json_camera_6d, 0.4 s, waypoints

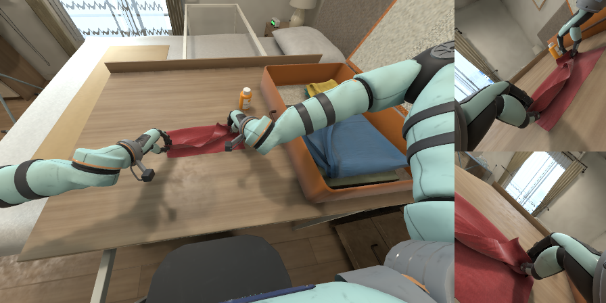R 14 -84 537, -22 25 94, -22 -95 20, 2, tips 13 33 104, 18 47 105, 4 48 105. L -191 -16 484, 20 25 95, -17 96 -22, 3, tips 13 -33 104, 18 -48 105, 4 -49 105. Base. Head -9 46. Camera 429, 3 -55 -84
{"right": {"position": [0.014, -0.084, 0.537], "rotation": [-0.951, 0.164, -0.262, -0.220, -0.954, 0.201], "gripper": 0.002, "thumb": [0.013, 0.033, 0.104], "index": [0.018, 0.047, 0.105], "middle": [0.004, 0.048, 0.105]}, "left": {"position": [-0.191, -0.016, 0.484], "rotation": [0.964, 0.120, -0.237, -0.174, 0.960, -0.219], "gripper": 0.003, "thumb": [0.013, -0.033, 0.104], "index": [0.018, -0.048, 0.105], "middle": [0.004, -0.049, 0.105]}, "base": [0.000, 0.000, 0.000], "head": [-0.149, 0.798]}

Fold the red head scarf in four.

{"right": {"position": [0.017, -0.077, 0.534], "rotation": [-0.953, 0.158, -0.257, -0.238, -0.919, 0.315], "gripper": 0.018, "thumb": [0.012, 0.025, 0.104], "index": [0.018, 0.053, 0.105], "middle": [0.004, 0.054, 0.105]}, "left": {"position": [-0.191, -0.009, 0.481], "rotation": [0.962, 0.122, -0.244, -0.201, 0.922, -0.331], "gripper": 0.018, "thumb": [0.013, -0.025, 0.105], "index": [0.017, -0.054, 0.105], "middle": [0.004, -0.054, 0.105]}, "base": [0.000, 0.000, 0.000], "head": [-0.149, 0.798]}
